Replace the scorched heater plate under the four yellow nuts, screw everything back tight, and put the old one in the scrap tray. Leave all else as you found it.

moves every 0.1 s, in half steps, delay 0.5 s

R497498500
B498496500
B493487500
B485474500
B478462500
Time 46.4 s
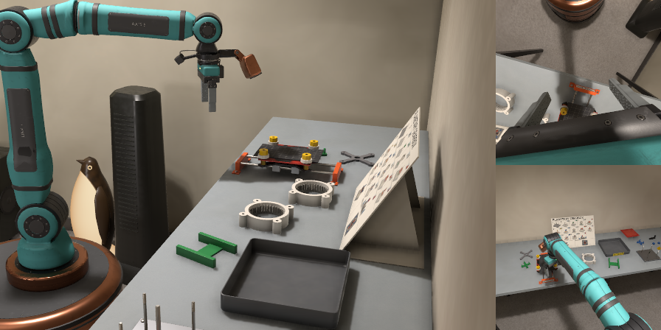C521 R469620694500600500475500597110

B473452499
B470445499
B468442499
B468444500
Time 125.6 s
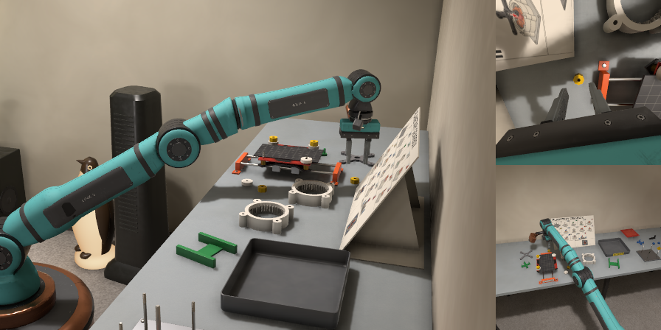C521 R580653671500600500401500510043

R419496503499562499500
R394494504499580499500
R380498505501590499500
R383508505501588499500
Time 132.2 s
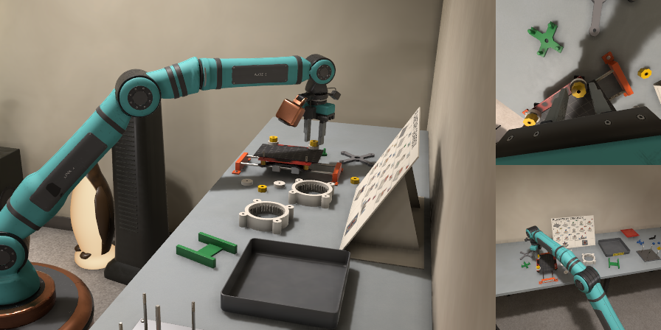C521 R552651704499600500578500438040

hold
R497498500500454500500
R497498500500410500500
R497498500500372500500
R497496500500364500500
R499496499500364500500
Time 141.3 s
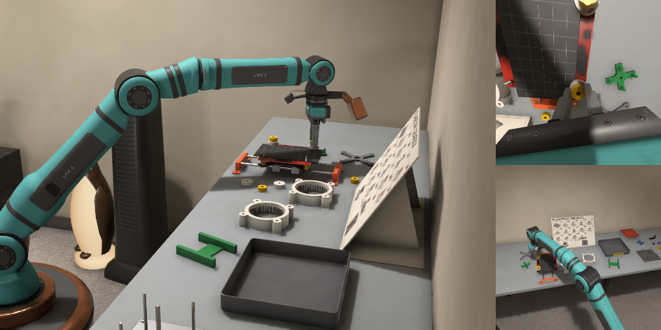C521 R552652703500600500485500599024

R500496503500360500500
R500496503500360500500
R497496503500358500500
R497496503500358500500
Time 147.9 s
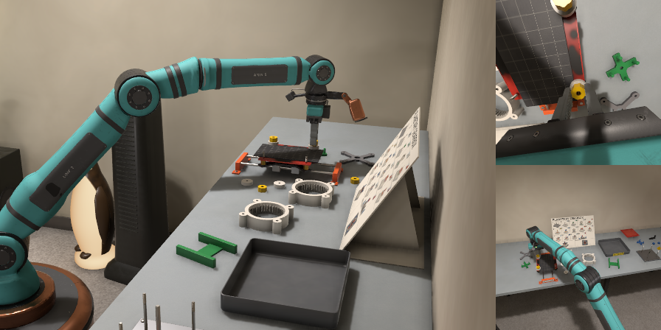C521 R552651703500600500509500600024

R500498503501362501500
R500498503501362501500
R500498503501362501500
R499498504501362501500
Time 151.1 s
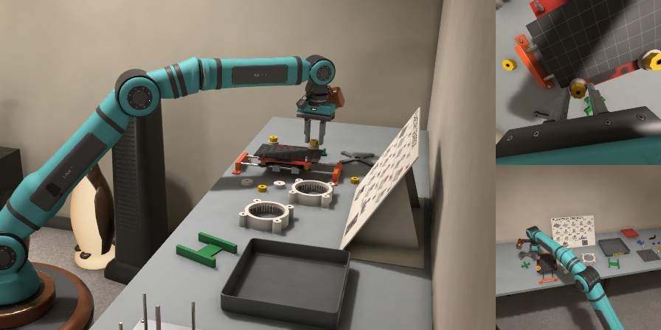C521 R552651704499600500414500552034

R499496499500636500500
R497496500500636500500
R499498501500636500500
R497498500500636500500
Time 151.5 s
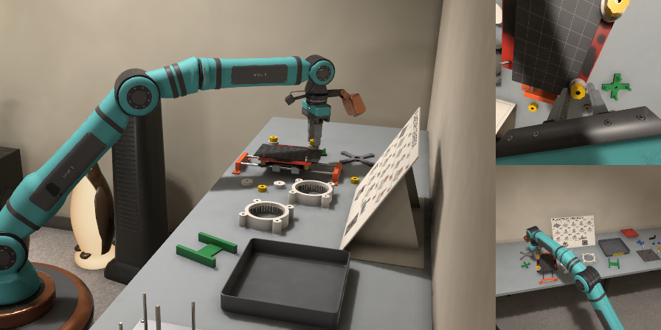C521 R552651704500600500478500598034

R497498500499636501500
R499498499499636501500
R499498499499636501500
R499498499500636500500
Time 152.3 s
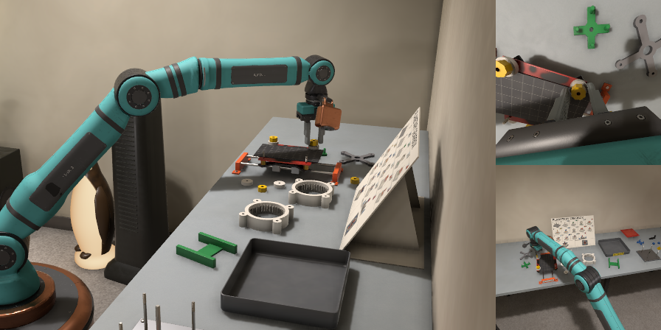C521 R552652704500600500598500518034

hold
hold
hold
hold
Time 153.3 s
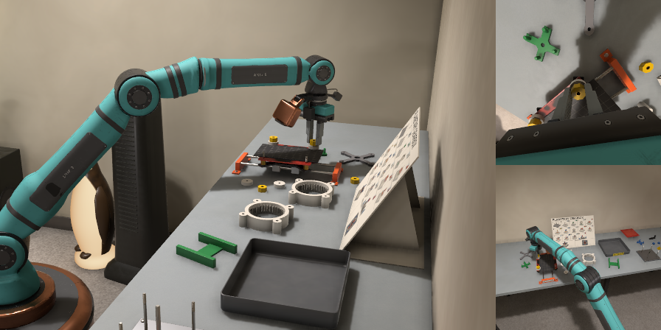C521 R552651704500600500572500430024

R497498500500360500500
R497498500500360500500
R497496500500360500500
R499496499500360500500
R500496500500360500500
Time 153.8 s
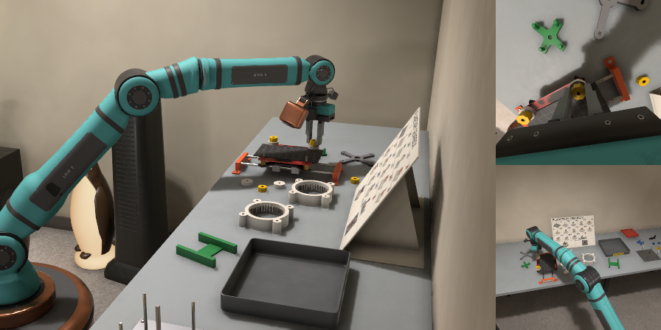C521 R552651704500600500590500456024

R500496500500360500500
R500496500500360500500
R500496500499358499500
R500496500501358499500
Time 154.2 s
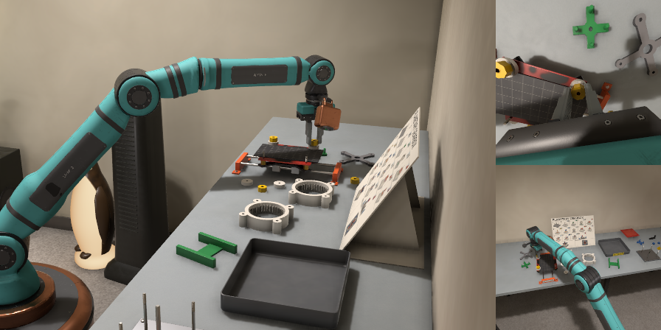C521 R552651704500600500593500536024

R500496500501358499500
R501496501501360499500
R500496503501360499500
R500496503501360499500
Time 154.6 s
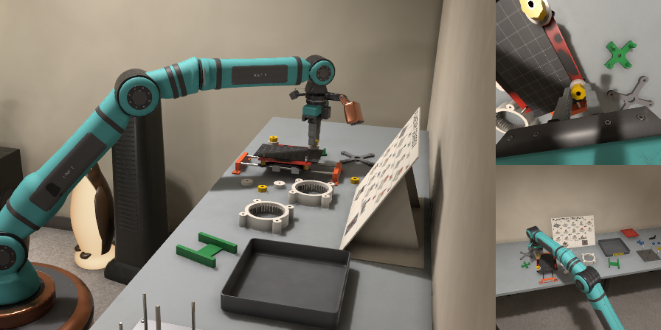C521 R552651703499600500536500593024

R500496503501360499500
R500496503501360499500
R500496503501360499500
R500496503501358501500
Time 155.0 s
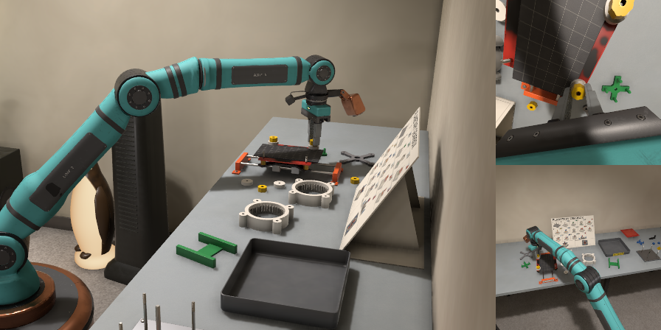C521 R552651703500600500455500589024

R500496503501358501500
R497496503501358501500
R497496503500360500500
R497496503500360500500
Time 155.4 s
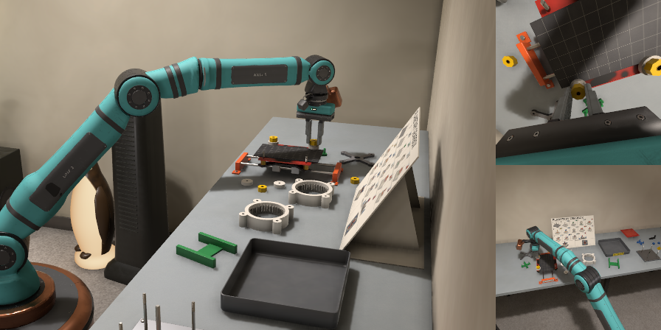C521 R552651703500600500404500528024

R497496503501360501500
R497496503501366501500
R497496503500394500500
R497496503500430500500
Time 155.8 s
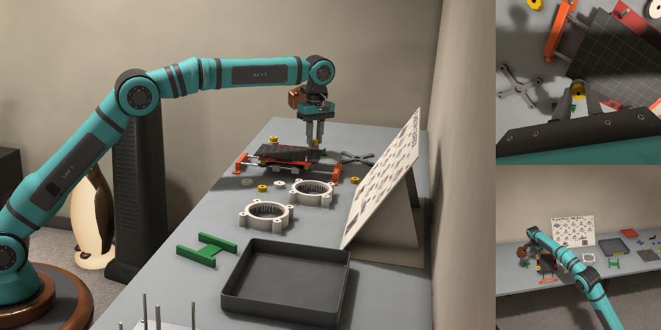C521 R552651703500600500415500447024

R497496503500466500500
R496496502500488500510
R496496502500498500500
hold
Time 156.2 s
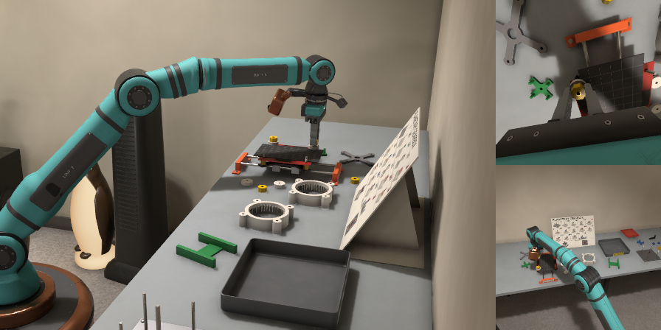C521 R552651703500600500480500402024

hold
R499498499500508500500
R499498499500546500500
R499498499500590500500
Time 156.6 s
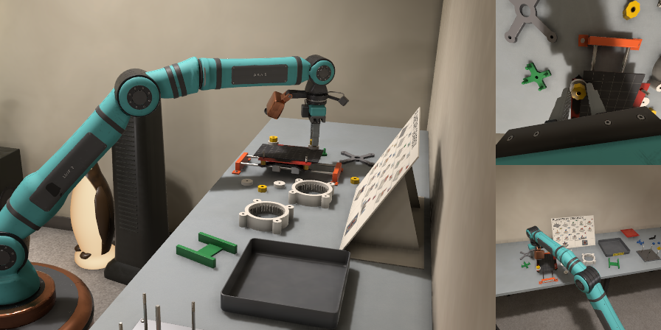C521 R552651704500600500502500400034

R499496499500626500500
R499496499500638500500
R499496499501642499500
R499498499501640499500
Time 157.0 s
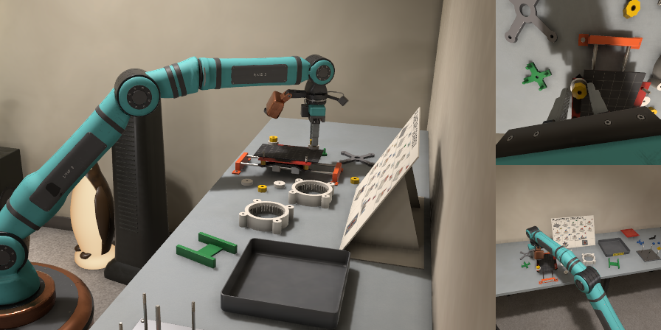C521 R552651704500600500500500400034

R499498499501640499500
R497498500501640499500
R497498500501642499500
R497496500501642499500
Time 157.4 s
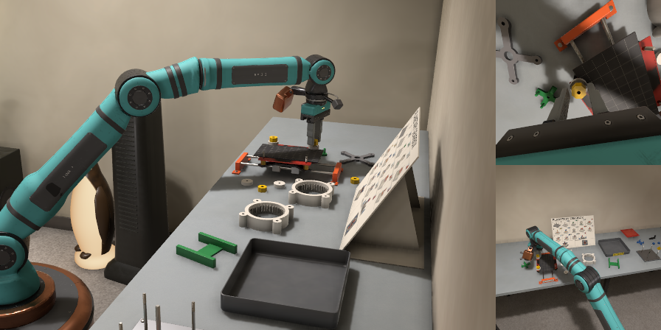C521 R552651704500600499435499424034

R499496499500640500500
R499496499500640500500
R499498499500640500500
R497496500500640500500
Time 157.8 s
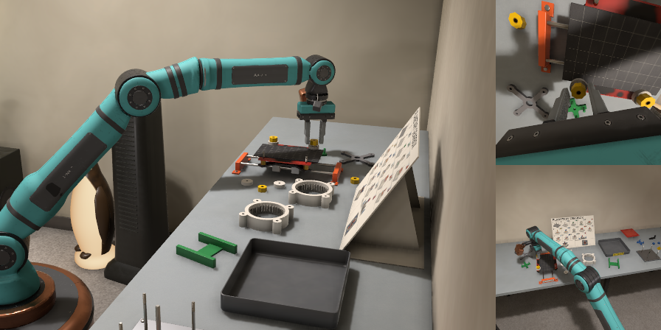C521 R552651704500600500400500496034

R497496500499640499500
R497496500499640499500
R499498499499640499500
R499498499500640500500
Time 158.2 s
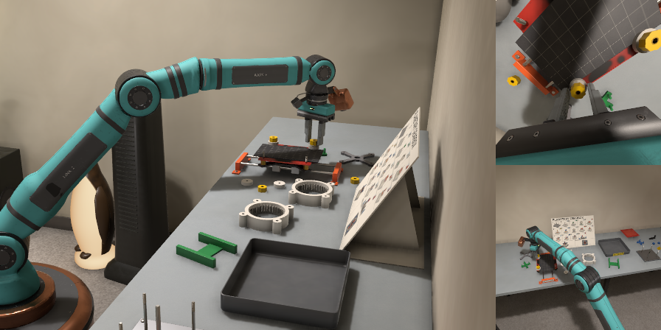C521 R552651704499600500430500572034

R499498499500630500500
R497498500500590500500
R497496500499546499486
hold
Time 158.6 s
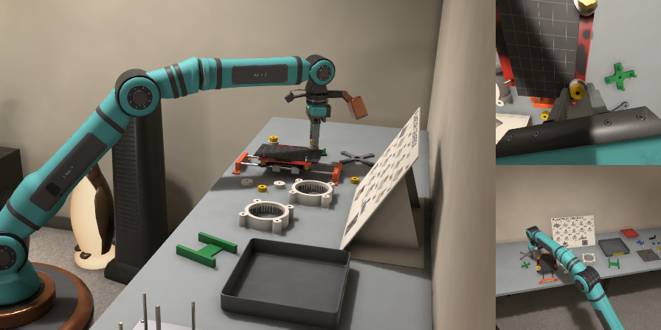C521 R552651704500600500506500600034

hold
hold
R500496500500498500494
hold
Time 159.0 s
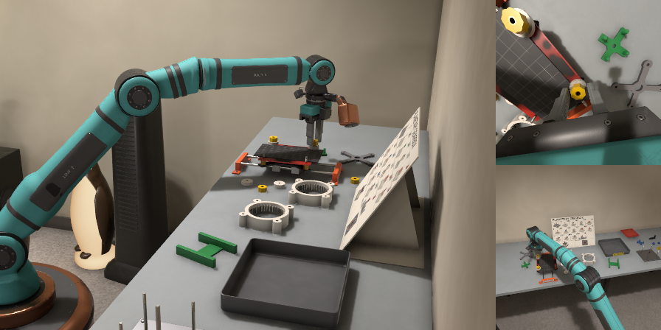C521 R552651704500600500568500574032

hold
R500496500500452500500
R500496500500406500500
R500496500500368500500
R500496500500360500500
R500496500500358500500
R499496501500356500500
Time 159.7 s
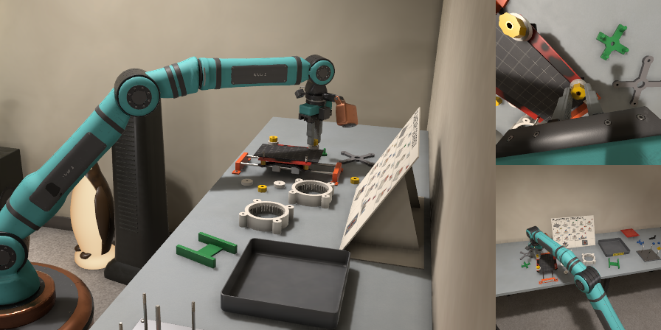C521 R552651704500600500569500572024

R500496503501356499500
R500496503501356499500
R500496503501356499500
R500496503501356499500
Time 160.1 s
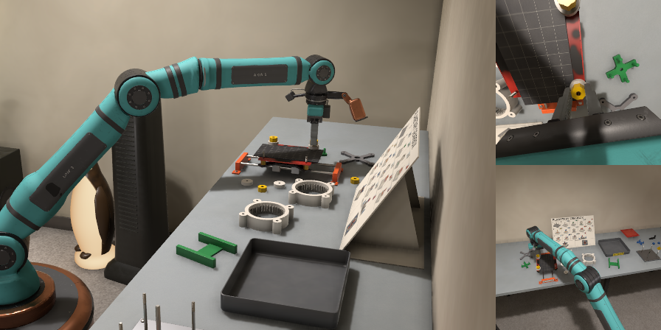C521 R552651703500600500505500600024

R500494503500356500500
R500494503500356500500
R500494503501356501500
R499494501501356501500
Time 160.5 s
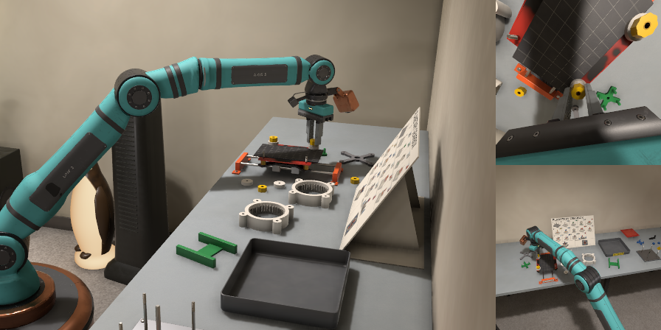C521 R552651703500600500429500571024

R497494503501356501500
R497494503500356500500
R497494503500356500500
R497494503500362500500
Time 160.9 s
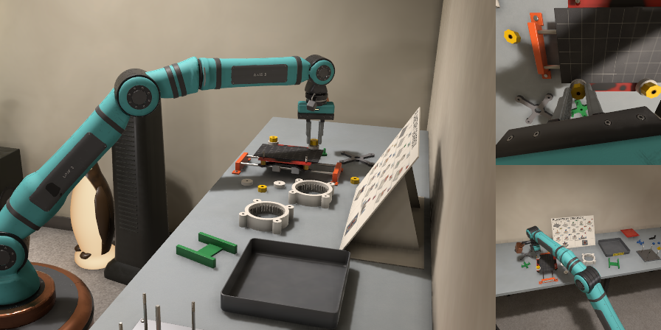C521 R552651703500600500400500495024

R497494503500392500500
R499494501500428500500
R499490501
R497484500500486500500
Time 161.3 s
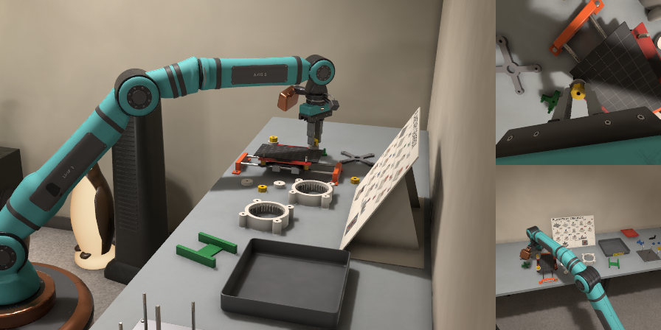C521 R552651703500600500437500422024

hold
R497490500500498500500
hold
hold
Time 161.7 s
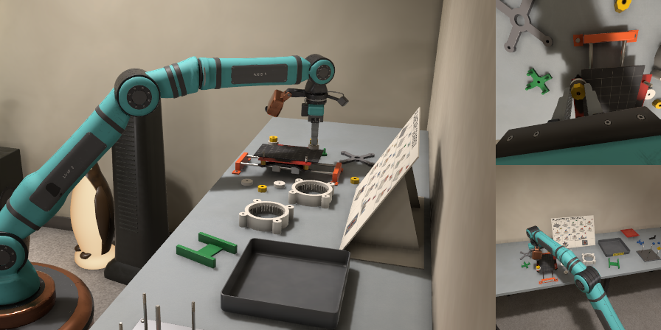C521 R552651703500600500492500400024

hold
hold
hold
R500488497500508500500
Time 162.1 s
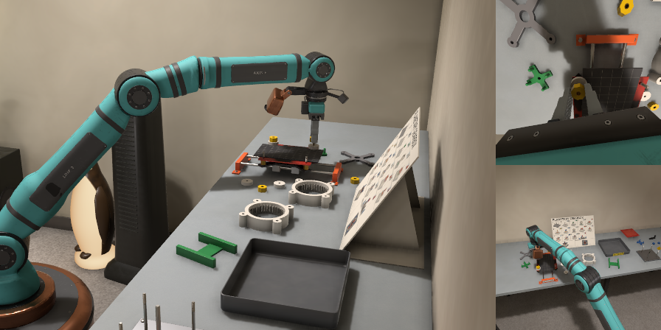C521 R552649704500600500495500400024

R507482495500518500500
R530476484500532500500
R555480472500542500500
R576488461500544500500
R583494459500540500500
R583496459500536500500
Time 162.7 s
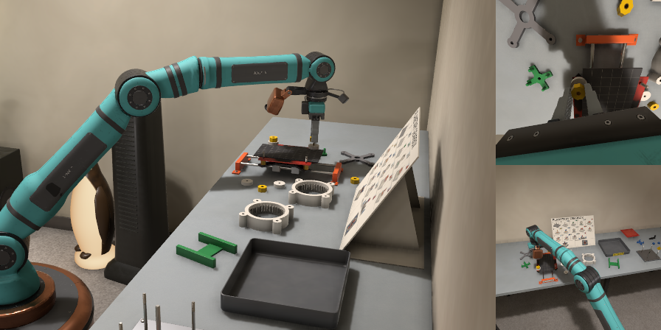C521 R552648704500600500493500400024

R570498464500532500500
R548500473500524500500
R522500485
R502498491
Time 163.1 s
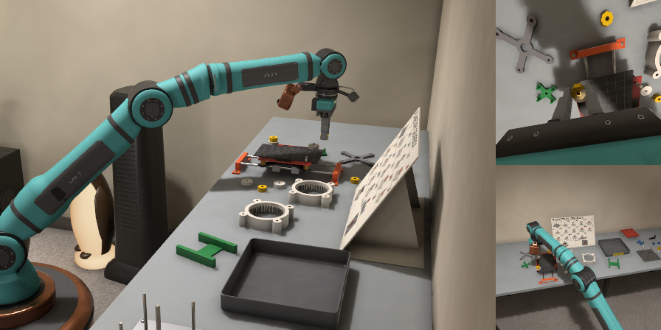C521 R561646699500600500471500404024

hold
hold
hold
hold
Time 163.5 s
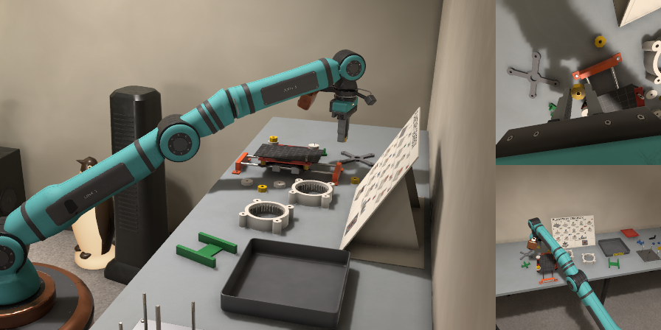C521 R573645694500600500455500411024

hold
R487498502500502500515
R475500510
R457500536500506500500
R440496567501506499500
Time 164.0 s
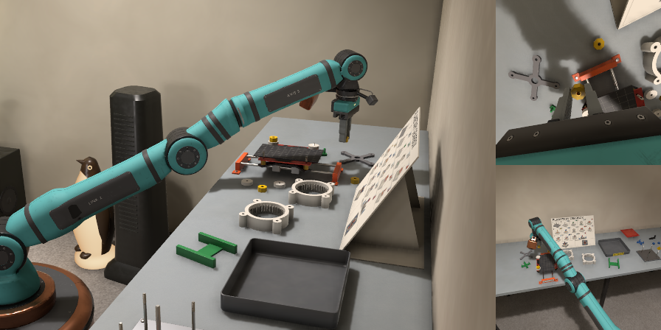C521 R574645693500600500454500411024

R436496601500508497500
R443502623501508499500
R442500633500508500500
R440496635500508500500
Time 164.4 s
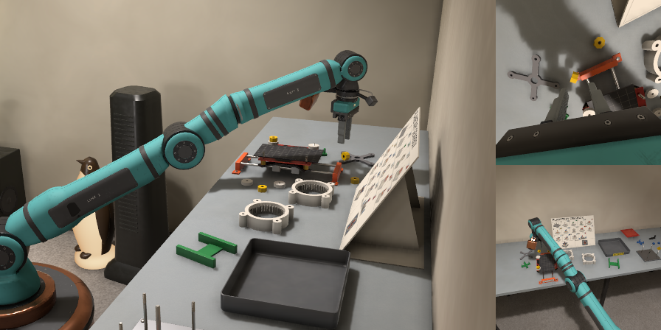C521 R573646694499600500453499412039

R442498633500508500500
R440496632501508499500
R442496630501508499500
R440496632501508499500
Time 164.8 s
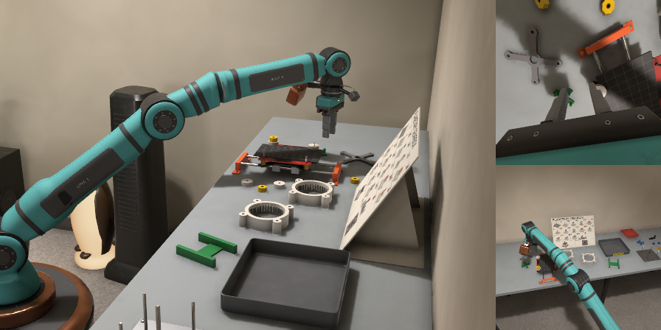C521 R563646711500600500449500414039

R443498632500508500500
R444502630501508501500
R452518613501508501500
R459540590501508501500
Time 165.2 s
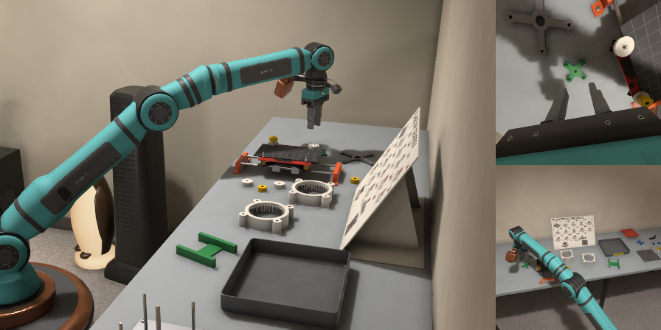C521 R553646734500600500445500417039

R473574554501508499500
R486600525501506499500
R495606506501504499500
R499592499
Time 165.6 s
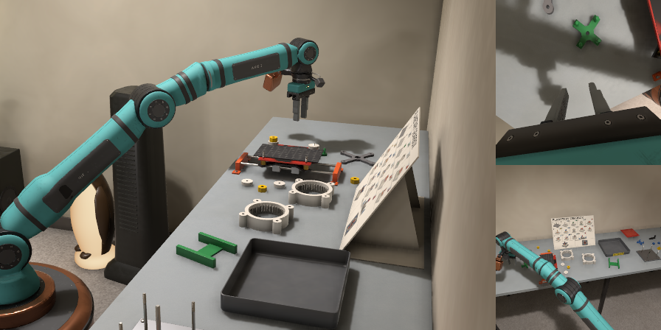C521 R544646756500600499441500420039

R499566499501502501500
R497538497
R497514497
hold
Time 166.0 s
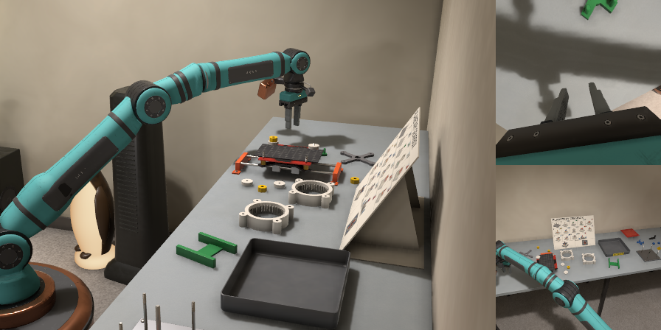C521 R539659766500600499437500422039

hold
hold
hold
hold
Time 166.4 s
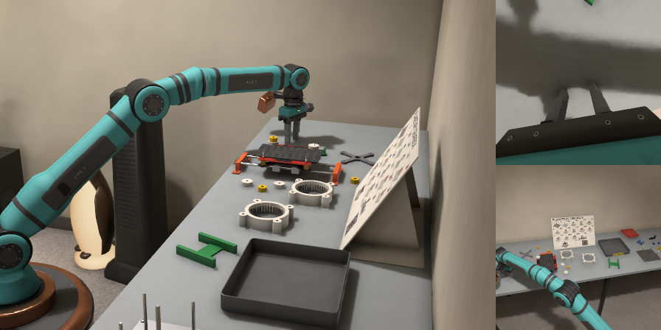C521 R539671766500600500436500423039

hold
R498496496
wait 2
R500476497
R500452497500502500500
R500414497500514500500
R498388496500530500500
R500380482500556500500
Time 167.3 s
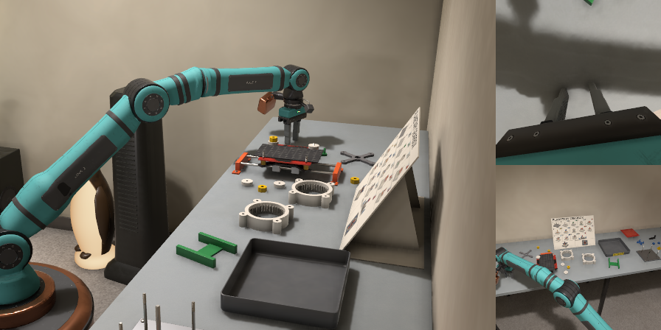C521 R539671766500600500436500423039

R505390462500578500507
R513424423500592500500
R520458391500598500500
R523484364499598499500
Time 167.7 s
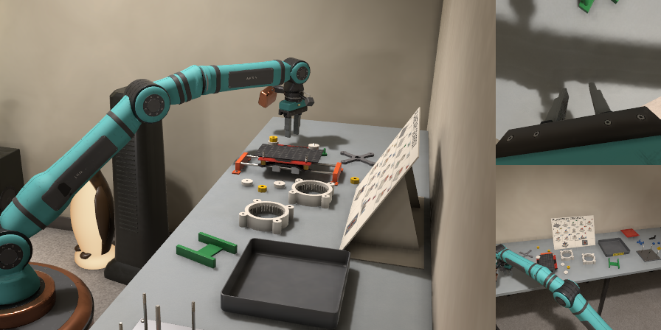C521 R540663766500600500433500425039

R526494354499598499500
R526496351499598499500
R528496353501598499500
R526496351501598499500
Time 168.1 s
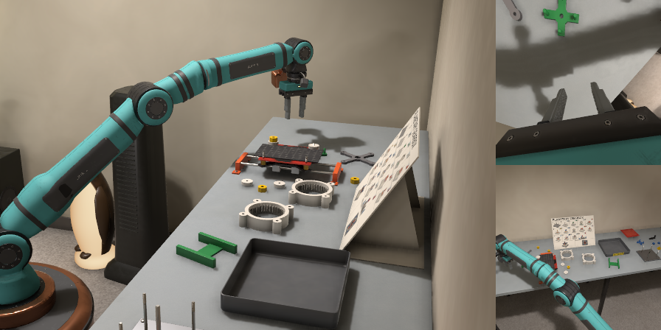C521 R541646759500600500408500461046

R525498356500596500500
R523504364499590499500
R521514384499578499500
R513530420499552499500
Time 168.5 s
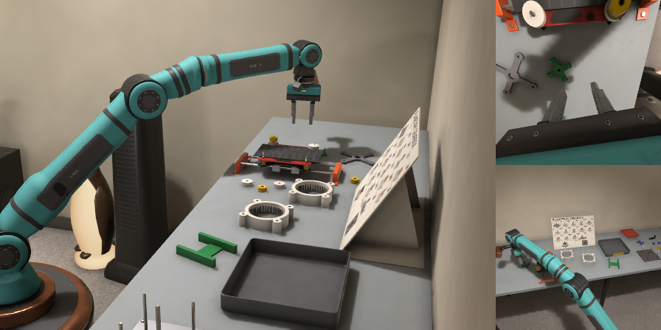C521 R546645735500600499402500519046

R506542457500528500500
R501544484
R500530497
R497512500499500499500
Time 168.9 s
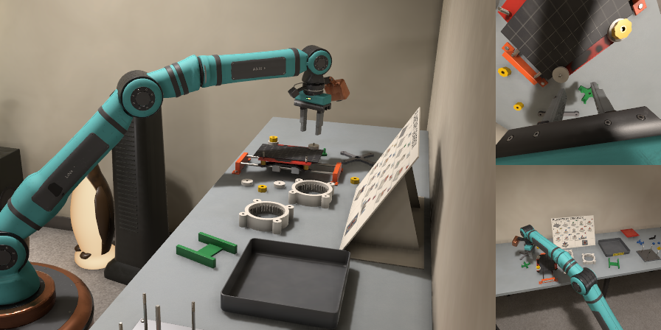C521 R550646711499600500427500568046

R497504500499500499481
hold
hold
hold
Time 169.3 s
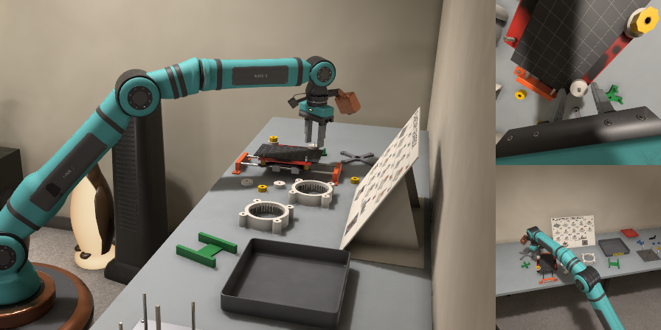C521 R552653703499600500440499580046

R500498497500500500493
R500498497500500500504
hold
hold
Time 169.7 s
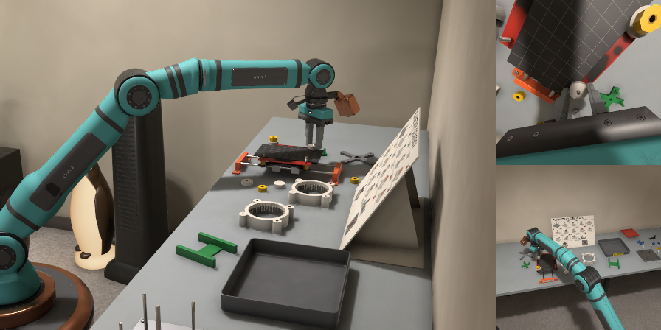C521 R552654703500600500440500580033

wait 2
R499488499500506500500
R499476499500514500500
R499458499499524499500
R497448503499532499500
R496448523499536499500
R488458552500540500500
R481476590500540500500
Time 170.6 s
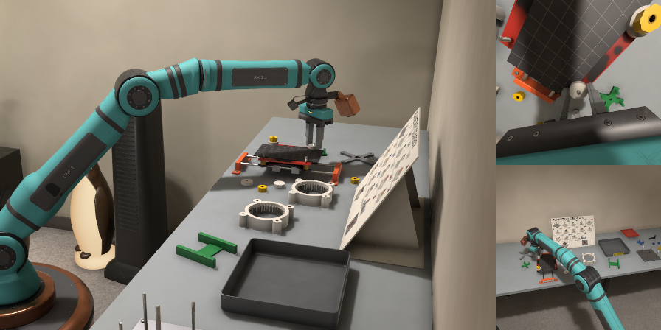C521 R552654703499600500441500581033

R475488617500540500500
R472494636500540500500
R470496640500540500500
R470498640501540499500
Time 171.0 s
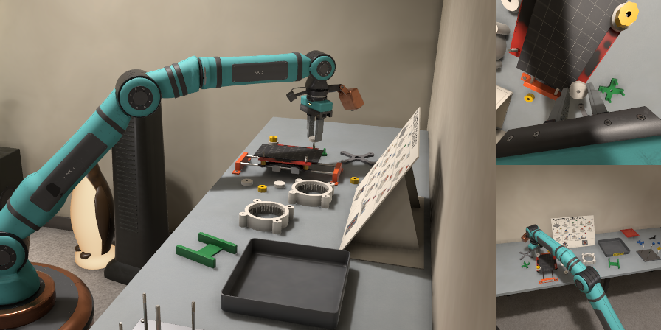C521 R552647704500600500455500589033

R470498640501538499500
R470496640501538499500
R472500636500540500500
R474518619501540501500
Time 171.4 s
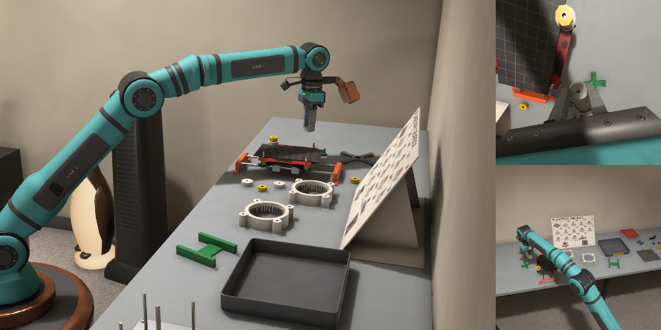C521 R548644721499600499478500597033

R479542595501540501500
R486576557501536501500
R493600526500532500500
R496604507500520500500
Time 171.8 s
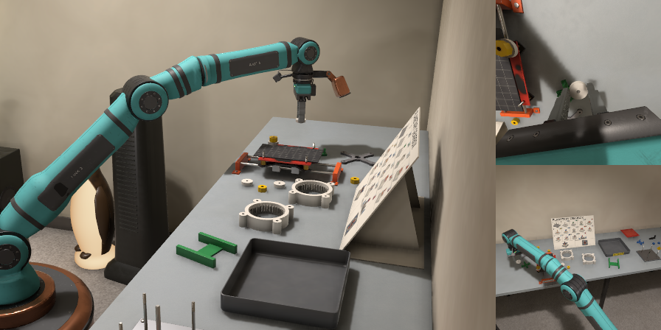C521 R544644746500600500501500600033

R496592499500512500500
R497564497
R497540497
R500514497501500499500
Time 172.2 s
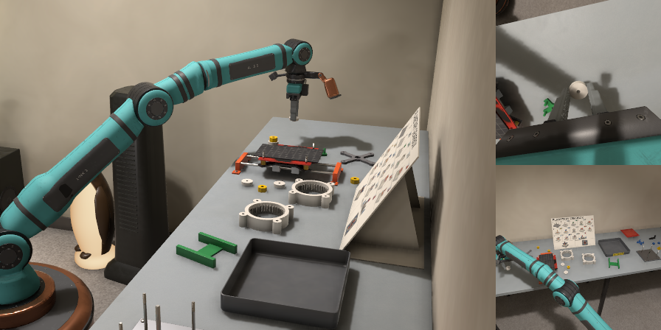C521 R540650764500600500524500597033

R500502497501500499514
hold
hold
hold
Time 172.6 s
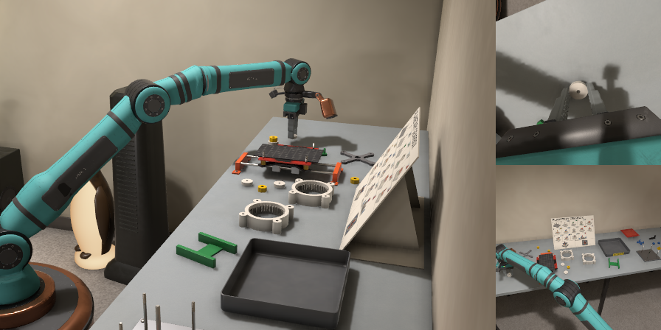C521 R540667765499600499534501594033

hold
hold
R499476499
R499452499500504500500
